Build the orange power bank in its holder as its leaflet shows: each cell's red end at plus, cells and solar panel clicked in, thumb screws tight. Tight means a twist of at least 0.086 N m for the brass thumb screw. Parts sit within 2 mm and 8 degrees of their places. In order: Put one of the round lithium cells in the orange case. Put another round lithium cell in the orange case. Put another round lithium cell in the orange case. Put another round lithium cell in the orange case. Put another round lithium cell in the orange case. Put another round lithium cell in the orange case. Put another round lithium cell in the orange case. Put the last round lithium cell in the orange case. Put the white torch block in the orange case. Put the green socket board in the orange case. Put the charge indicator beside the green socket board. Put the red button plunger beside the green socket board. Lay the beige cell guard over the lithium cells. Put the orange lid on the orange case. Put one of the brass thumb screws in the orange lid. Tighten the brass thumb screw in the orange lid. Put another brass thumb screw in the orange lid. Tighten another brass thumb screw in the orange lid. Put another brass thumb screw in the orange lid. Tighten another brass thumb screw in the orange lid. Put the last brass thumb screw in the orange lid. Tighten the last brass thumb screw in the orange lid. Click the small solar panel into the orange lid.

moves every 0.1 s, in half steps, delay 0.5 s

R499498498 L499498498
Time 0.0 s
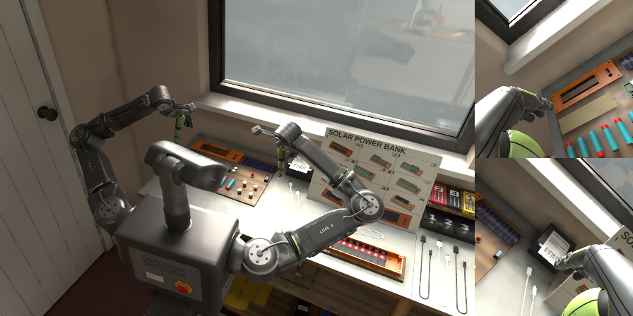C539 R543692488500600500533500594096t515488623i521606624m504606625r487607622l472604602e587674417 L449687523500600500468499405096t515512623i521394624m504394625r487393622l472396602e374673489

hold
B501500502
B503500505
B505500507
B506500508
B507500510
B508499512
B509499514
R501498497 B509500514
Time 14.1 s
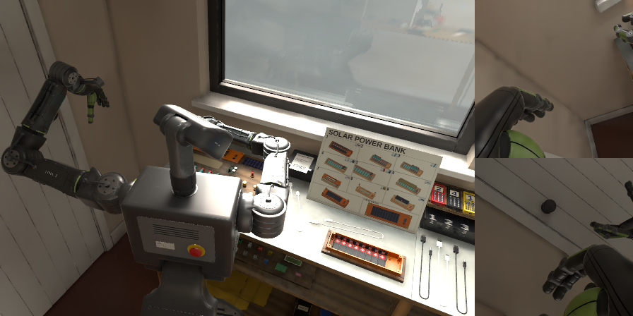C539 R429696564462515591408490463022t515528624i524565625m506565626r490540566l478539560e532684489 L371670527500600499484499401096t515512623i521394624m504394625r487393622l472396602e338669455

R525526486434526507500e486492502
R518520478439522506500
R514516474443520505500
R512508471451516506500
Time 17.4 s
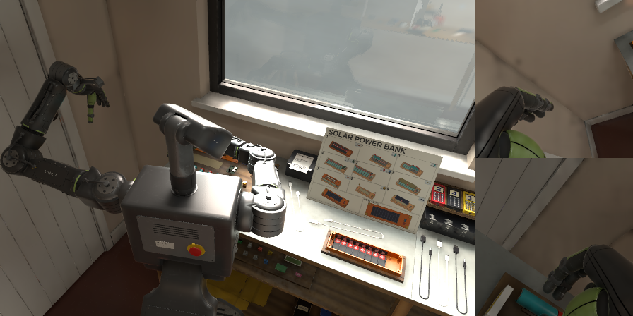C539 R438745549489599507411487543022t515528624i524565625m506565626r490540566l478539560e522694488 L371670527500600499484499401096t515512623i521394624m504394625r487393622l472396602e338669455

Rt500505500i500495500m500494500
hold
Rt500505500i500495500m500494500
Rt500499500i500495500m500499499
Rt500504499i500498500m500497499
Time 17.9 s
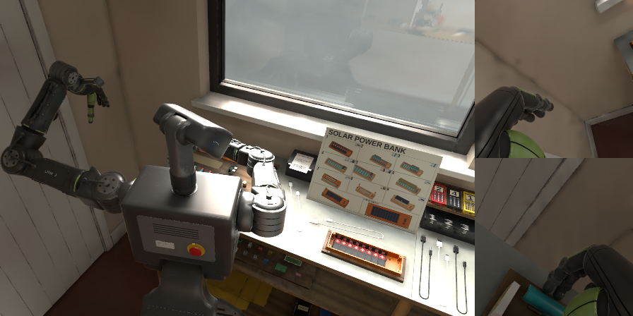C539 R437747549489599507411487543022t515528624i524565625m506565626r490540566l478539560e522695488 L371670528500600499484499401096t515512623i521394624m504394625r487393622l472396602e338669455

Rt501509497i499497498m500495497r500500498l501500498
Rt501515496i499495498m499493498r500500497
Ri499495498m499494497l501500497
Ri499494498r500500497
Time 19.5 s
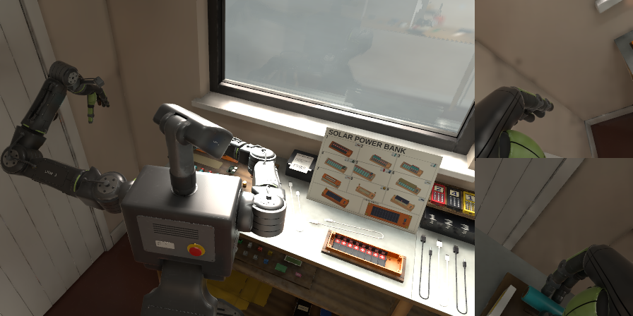C539 R439741548489599507411487543013t515532624i524560625m507560625r490540558l479540553e525692488 L371670528500600499484499401096t515512623i521394624m504394625r487393622l472396602e338669455

R605500425501498499500e606494448
R604500427e601490439
R604498427e598492429
R605500425499500499500
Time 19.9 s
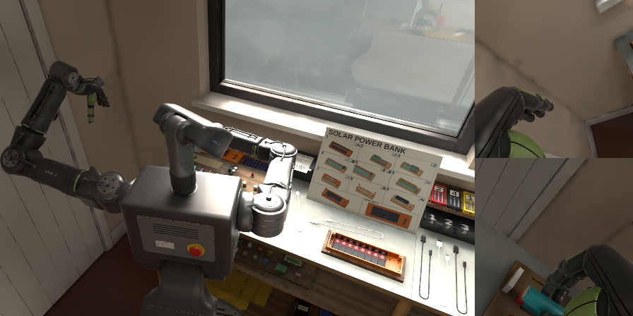C539 R456735537489599508411487543013t515532624i524560625m507560625r490541557l479541551e547687485 L371670528500600499484499401096t515512623i521394624m504394625r487393622l472396602e338669455

R606500427500500497500
R605500428
R606500427
R606500427500500497500
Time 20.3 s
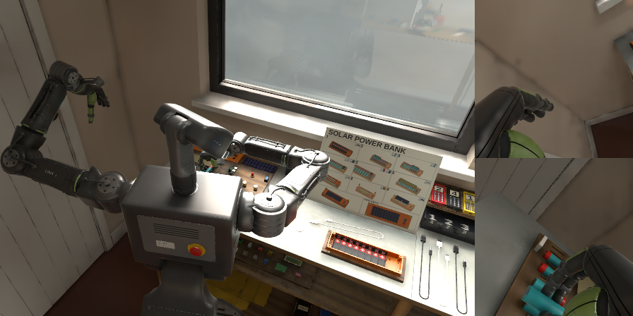C539 R478735521489599509411486543013t515532624i524560625m507560625r490543556l478541551e571685471 L371670527500600499484499401096t515512623i521394624m504394625r487393622l472396602e338669455

R605500428e553480378
R605500428
R608500428501500499500
R608500428
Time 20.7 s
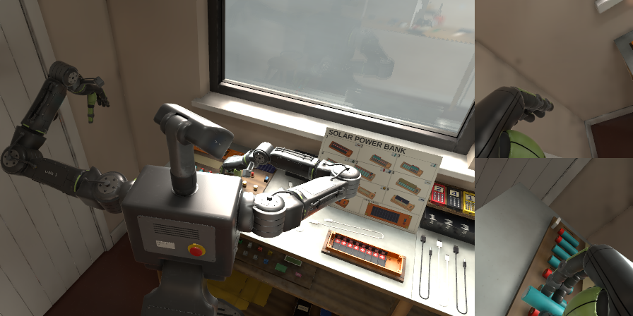C539 R501735506490599510411487543013t515532624i524560625m507560625r490543556l478541551e590684450 L371669527500600499484499401096t515512623i521394624m504394625r487393622l472396602e338669455

R605500428500498497500
R606502430
R608502428500500497500
R608500428e475480394
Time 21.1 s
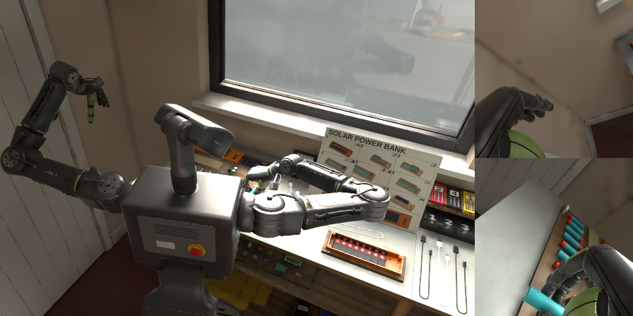C539 R524735491491599511411487543013t515532624i524560625m507560625r490543556l478541551e600680421 L371669527500600499484499401096t515512623i521394624m504394625r487393622l472396602e338669455

R606500430
R609500430
R609500430500500497500
R609500430
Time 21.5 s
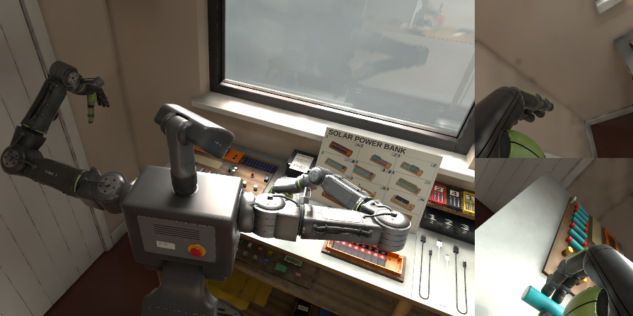C539 R547735475492599512410488542013t515532624i524560625m507560625r490543556l478541551e599675394 L372669527500600499484499401096t515512623i521394624m504394625r487393622l472396602e338669455

R602506434
R593516439
R575524452500498497500e491506484
R552528468
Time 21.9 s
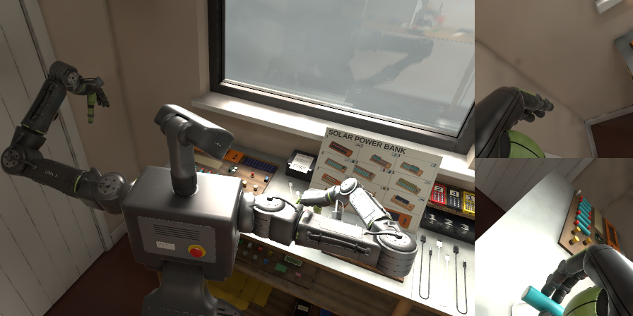C539 R570735460493599513410488543013t515532624i524560625m507560625r490543556l478541551e592672376 L372669527500600499484499401096t515512623i521394624m504394625r487393622l472396602e338669455

R528524483499500499500
hold
hold
hold
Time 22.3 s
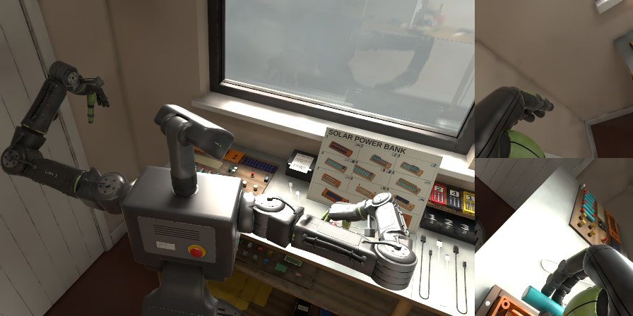C539 R589738447493599514410488542013t515532624i524560625m507560625r490543556l478541551e589671369 L372669527500600499484499401096t515512623i521394624m504394625r487393622l472396602e338669455

hold
hold
R500500506
hold
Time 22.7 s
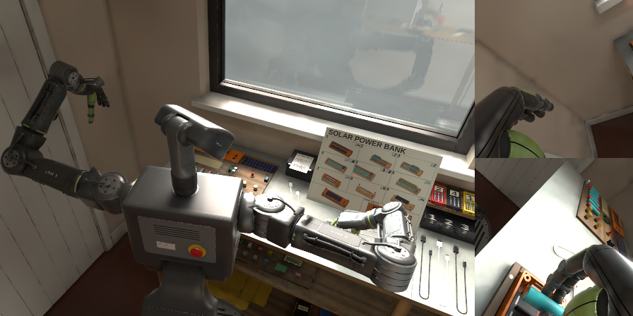C539 R592741445493599513410488542013t515532624i524560625m507560625r490543556l478541551e589672370 L372669527500600499484499401096t515512623i521394624m504394625r487393622l472396602e338669455

hold
hold
R494500500501500499500
R490504501503500497500
R491508502
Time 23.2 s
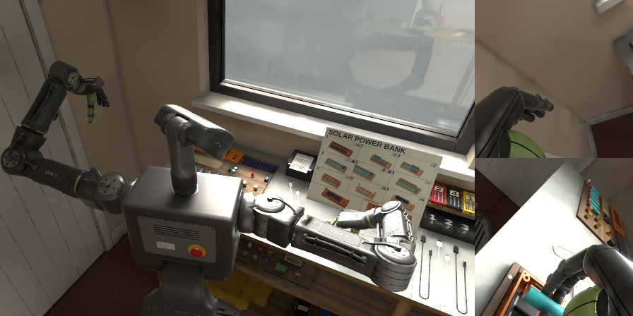C539 R592741445493599513410489542013t515532624i524560625m507560625r490543556l478541551e589672370 L372669527500600499484499401096t515512623i521394624m504394625r487393622l472396602e338669455

R499512501
R500510500
R499506499
R499506499m499494498
R500506500499500501500
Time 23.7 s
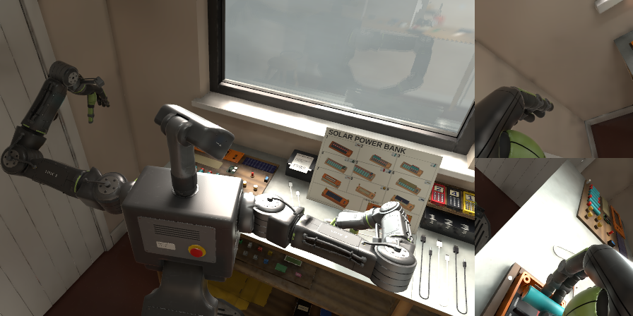C539 R591742445495599514410489542013t515532624i524560625m507560625r490543556l478541551e589672369 L372669527500600499484499401096t515512623i521394624m504394625r487393622l472396602e338669455

R501506504491500505500
R501506507485500508500
R501504507488500505500
hold
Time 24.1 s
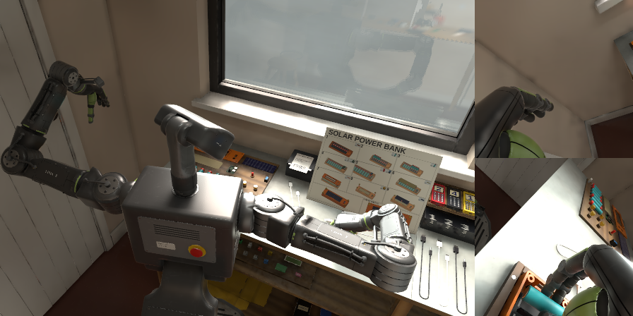C539 R591744445495599514410489542013t515532624i524560625m507560625r490543556l478541551e589672369 L372669527500600499484499401096t515512623i521394624m504394625r487393622l472396602e338669455

hold
Rt500509497i499496499m500496498
Rt500503499i500499499m500498499
Rt500499500i500501500m500501500
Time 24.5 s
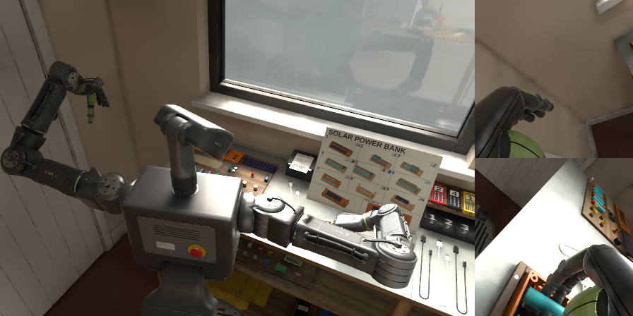C539 R591746445491599508410489543013t516532624i524560625m506560625r490543556l478541551e591672374 L372669527500600499484499401096t515512623i521394624m504394625r487393622l472396602e338669455

Rt500497500i500503500m500503500
Rt500497500i500503500m500503500
hold
Rm500503500
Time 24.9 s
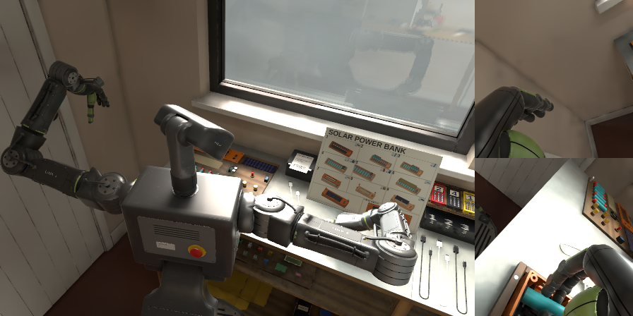C539 R591746445491599507410489543013t516532624i523560625m506560625r490543556l478541551e591672374 L372669527500600499484499401096t515512623i521394624m504394625r487393622l472396602e338669455

Rm500503501
R500496500
R499484501496500496500
R500472500493500493500
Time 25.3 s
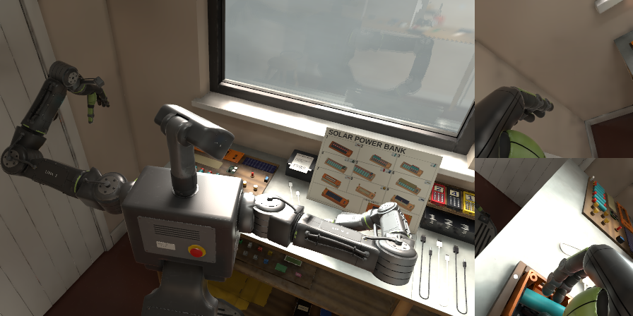C539 R591746445491599507410489543019t516529624i524563625m506562625r490543556l478541551e591672374 L372669527500600499484499401096t515512623i521394624m504394625r487393622l472396602e338669455

R510474496494500490500i500501500m500501499r500500503l500500503
R520486493492500488500r500499504l500499503
R517498493491500490500i500502501r500498507l501498506
R510506496493500493500t499500500r500499504l500499503
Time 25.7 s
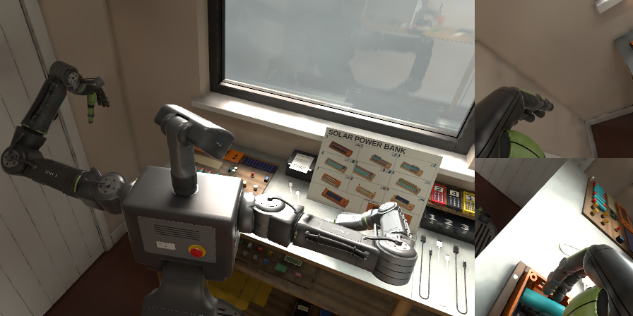C539 R591744445492600506410490543020t516529624i524563625m506565626r490543556l478541551e591672373 L372669527500600499484499401096t515512623i521394624m504394625r487393622l472396602e338669455

R504512499496500496500r500500504
R501518501m500500501r500500502l500500502
R503526500r500500502
R504532499r500500502
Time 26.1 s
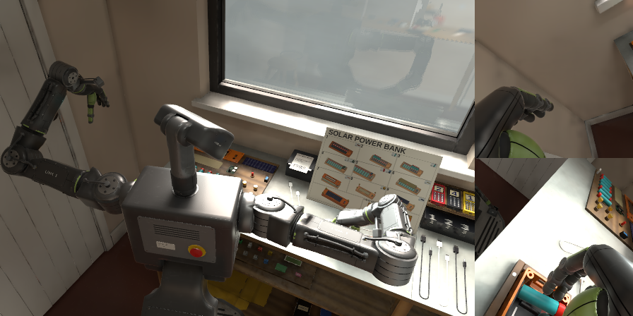C539 R594741444500600500410500543021t516529624i524565625m506566625r490541560l478540554e591671373 L372669527500600499484499401096t515512623i521394624m504394625r487393622l472396602e338669455

R509532498m500505505r500499501l501500501
R511524498m501507507r500499501
R513502497l500500501
R510484496m501510509
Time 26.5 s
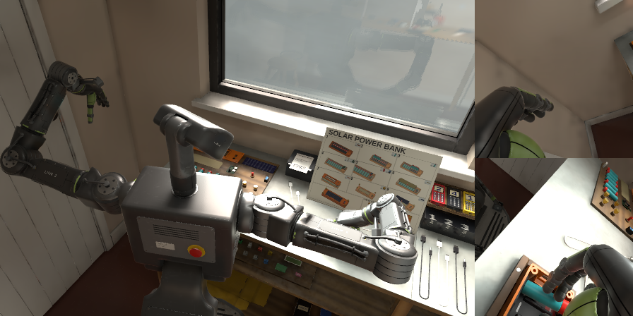C539 R594743444502600499410502543020t515529624i524566626m506562621r490541564l478540558e591670374 L371669527500600499484499401096t515512623i521394624m504394625r487393622l472396602e338669455

R504486499m500511507
Rm500508504
R499496501
R499498501m500504501
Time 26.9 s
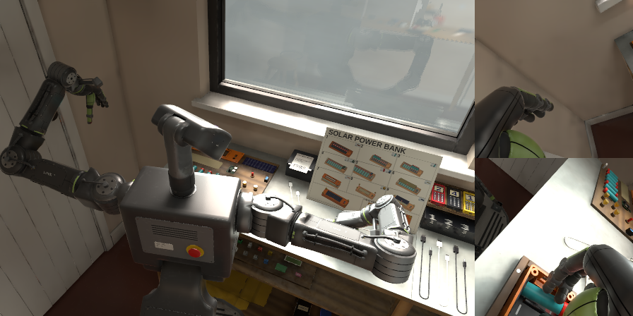C539 R594742444502600500410502543020t515529624i524566626m506561622r490540566l479540559e591670374 L371670527500600499484499401096t515512623i521394624m504394625r487393622l472396602e338669455

R500500503500500500500m500499499
R500498506508498503500m500495497
R499496508518498508500m500495497
R498496510522498510500
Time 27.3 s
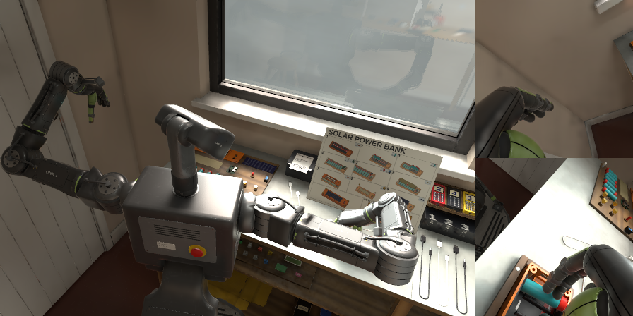C539 R595741443502600499410502543024t515529624i524566626m507570629r490540566l478540559e591670373 L372669527500600499484499401096t515512623i521394624m504394625r487393622l472396602e338669455

R497498511523498511500
R497498511523498511500m500499499
R498498510523498511500
R499496511523500511500
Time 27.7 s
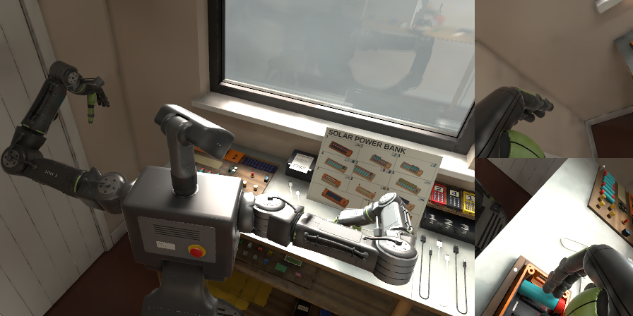C539 R595740445499600505410497542023t515529624i524566626m507567627r490540566l478540559e590671372 L372669527500600499484499401096t515512623i521394624m504394625r487393622l472396602e338669455

R499498511521500511500
R498508507512500508500
R498520504507500505500
R500524503
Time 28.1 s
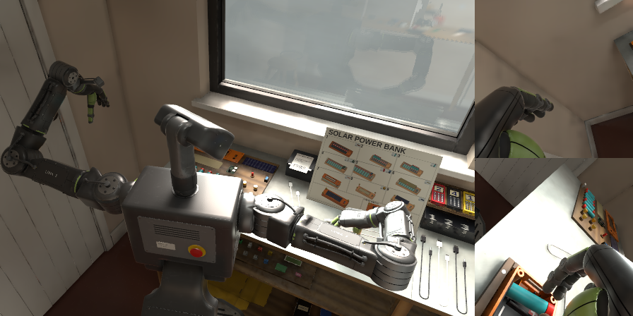C539 R594740447490597522410482539022t515529624i524566626m506565625r490540566l478540559e589673370 L372669527500600499484499401096t515512623i521394624m504394625r487393622l472396602e338669455

R500522503
R499514501
hold
hold
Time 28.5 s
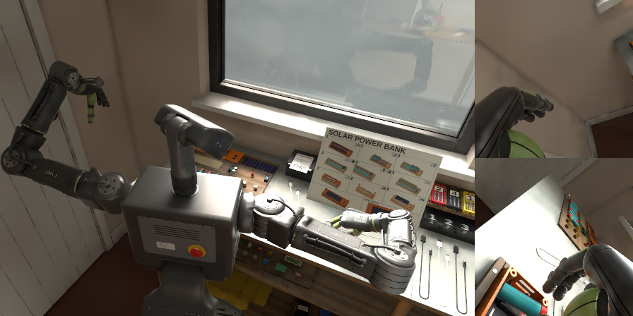C539 R593742449484593533411472537022t515529624i524566626m506565625r490540566l478540559e590675370 L372669527500600499484499401096t515512623i521394624m504394625r487393622l472396602e338669455

hold
Rt500504500i500494499m500495500
hold
Ri500494500
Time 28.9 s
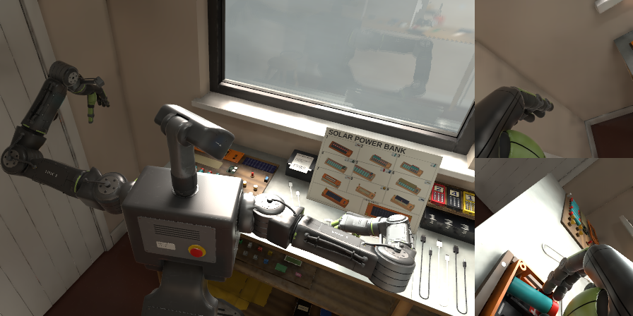C539 R593745449484593533411472537022t515529624i524566626m506565625r490540566l478540559e590676371 L372669527500600499484499401096t515512623i521394624m504394625r487393622l472396602e338669455

Rt500499500i500498500m499500500
Rt501505499m500497499
Rt501512497i499496498m500495498r500500497l501500498
Rt502518494i499494497m500492496
Rt502516495i499493498m499493497r500500497l501501497
Rt502516495i499492498m499491497r500500497
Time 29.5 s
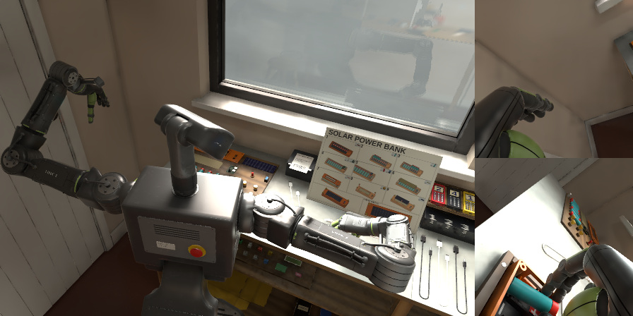C539 R593745449484593533411472537016t515530624i524561626m507561625r490540566l478540559e590676371 L372669527500600499484499401096t515512623i521394624m504394625r487393622l472396602e338669455

Rr500500497l500500498
Rr500500497l500500498
Rr500500497l500500498
hold
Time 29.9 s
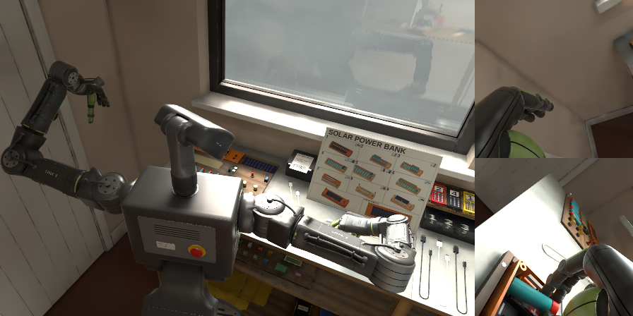C539 R593745449484593533411472537013t515533624i524560625m506561625r490540563l479540556e590676371 L372669527500600499484499401096t515512623i521394624m504394625r487393622l472396602e338669455

R501494501r500501498l500501498
R501486501
R500480503499500501500
R500480503494500502500r500501499l500501498
R500484503490500504500
R500490503488498505500
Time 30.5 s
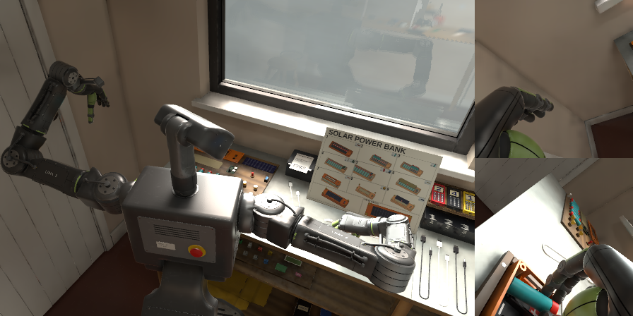C539 R593745449484593533411472537012t515532624i524560625m506560625r490540559l479540554e590676371 L372669527500600499484499401096t515512623i521394624m504394625r487393622l472396602e338669455

R501494504487498506500m500492497r499501499
R501494504485498508500
R501496504490500506500
hold
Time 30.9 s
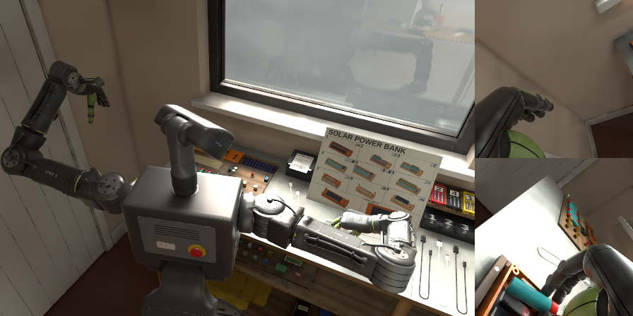C539 R593741449483594530412472537012t515532624i524560625m506560625r490541557l478542551e590675372 L372669527500600499484499401096t515512623i521394624m504394625r487393622l472396602e338669455

hold
hold
hold
R496504504488502484500
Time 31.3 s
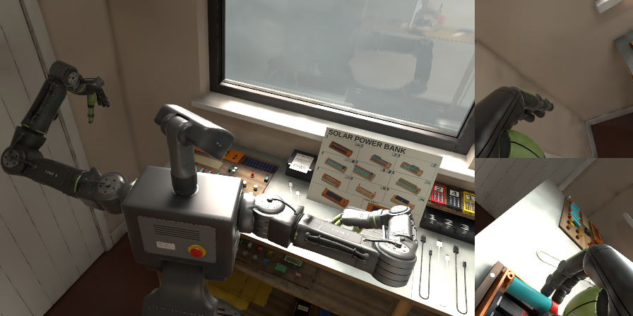C539 R593740450478595521412471539012t515532624i524560625m507560626r490542556l478542551e592675376 L372669527500600499484499401096t515512623i521394624m504394625r487393622l472396602e338669455

R494508505481504469500
R497510505487504477500
R500512503
R500510500
R499506499
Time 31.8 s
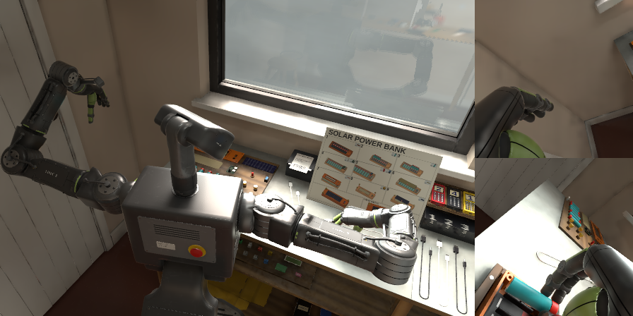C539 R593740450479596519413473540012t515532624i524560625m507560626r490542556l478542551e592674375 L372669527500600499484499401096t515512623i521394624m504394625r487393622l472396602e338669455

R499504499
R500506500499500501500
R501508504490500504500
R501510507484500506500
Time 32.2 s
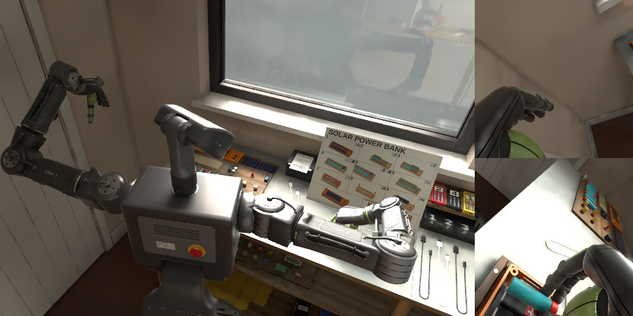C539 R593743450493599512411488544012t515532624i524560625m507560626r490542556l478542551e592673375 L372669527500600499484499401096t515512623i521394624m504394625r487393622l472396602e338669455

R501510504487500506500
Rm499495498r500501499
hold
hold
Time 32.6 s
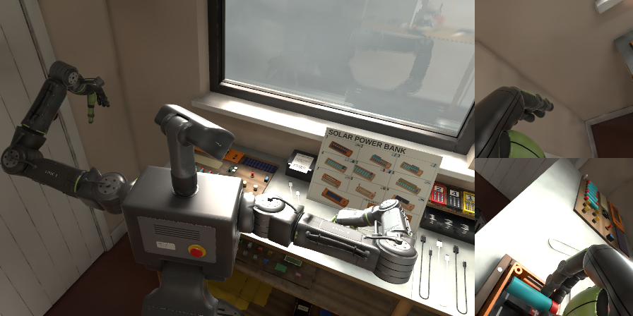C539 R593744450492599511411488544012t515532624i524560625m507560625r490542556l478542551e593673377 L372669527500600499484499401096t515512623i521394624m504394625r487393622l472396602e338669455

R500508503t500513496i499495498m500497499
Rt500504499i500498499m500499500
Rt500499500i500501500m500501500
Rt500497500i500504500m500504501
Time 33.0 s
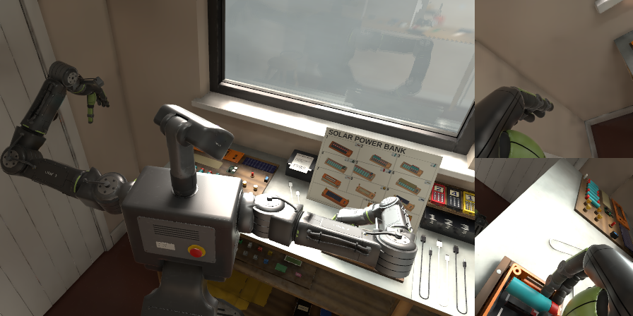C539 R593745450488599504411488545012t516531624i524559625m506558624r490543556l478542551e594673379 L372669527500600499484499401096t515512623i521394624m504394625r487393622l472396602e338669455

Ri500504500m500505501
hold
hold
Rm500505503
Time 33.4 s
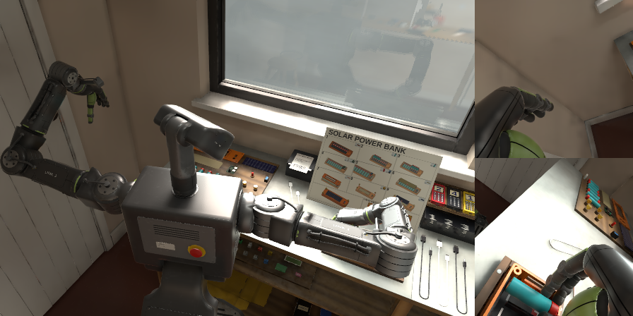C539 R593745450488599504411488545013t515530625i524559625m506558623r490543556l478542551e594673379 L371669527500600499484499401096t515512623i521394624m504394625r487393622l472396602e338669455

R500502503m500506504
R500488503498498494500m500507504
R499474499495498488500m500508504
R500476479494500487500i500502500m500504502r500499501l500500501
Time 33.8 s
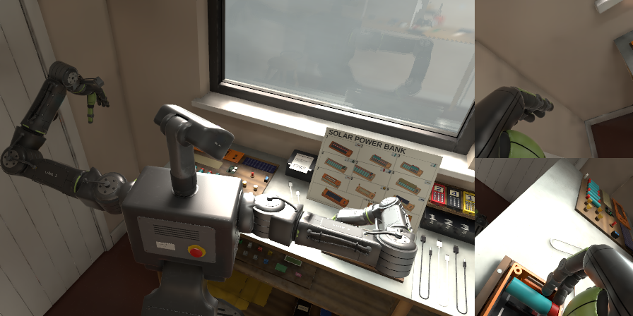C539 R593745450488599504411488545018t515527625i524563625m506558621r490543556l478542551e594673379 L372669527500600499484499401096t515512623i521394624m504394625r487393622l472396602e338669455

R504484459494500487500m501500500r500498504l500498504e481494463
R506496465495498488500t500501500m500499500r500497505l501497504
R506504486496498490500r500499506l500499503
R504514499l501498503
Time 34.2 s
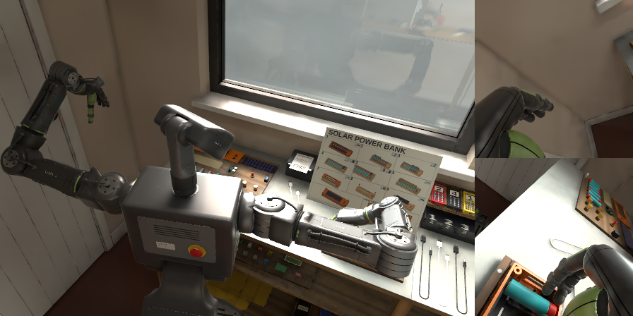C539 R593743450491600503411491544021t515527624i524563625m506564625r490543556l478542551e593673378 L372669527500600499484499401096t515512623i521394624m504394625r487393622l472396602e338669455

R501520501r500500502l501498503
R499522501r500500502l501499503
R500524500i500501501m500502501r500500502
R500518500i500502501r500500502
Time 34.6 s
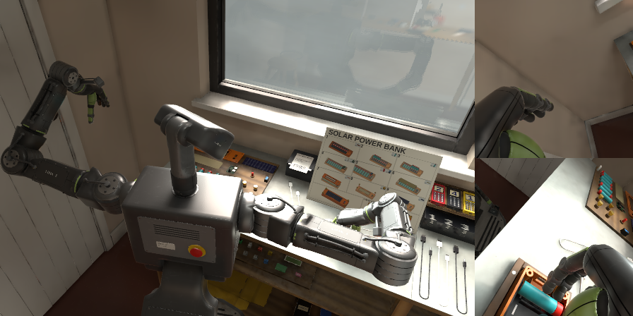C539 R595741443501600499410501543022t515528624i524565625m506565625r490540560l478540554e591671373 L371669527500600499484499401096t515512623i521394624m504394625r487393622l472396602e338669455

R503510500i500504502m501504501r500500502l500500501
R503492500l500500501
R503472500i500505502m501505501
R501472501499500499500m500501500
